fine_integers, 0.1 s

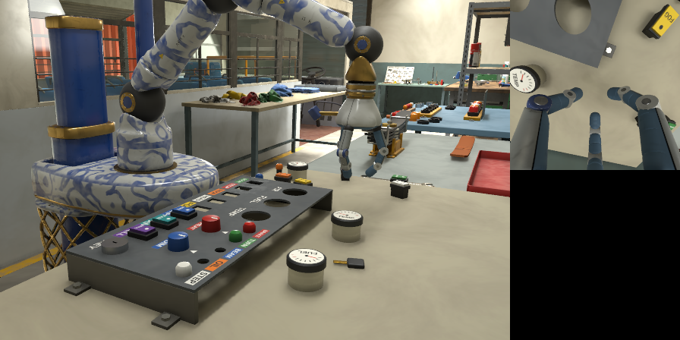R 592 53 97, 0 -1 -100, 19 98 -1, 43, tips 0 -29 146, 26 15 147, -26 15 147. Base. Camera 847 -855 322, -46 85 -24, 88 48 1
59159,5265,9669,-3049,-31247,197,4326,0,-2947,14643,2558,1490,14672,-2574,1507,14677,0,0,0

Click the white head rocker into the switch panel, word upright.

61923,11283,9542,-451,-31401,200,4342,0,-2869,14663,2562,1504,14666,-2495,1432,14680,20,-14,6
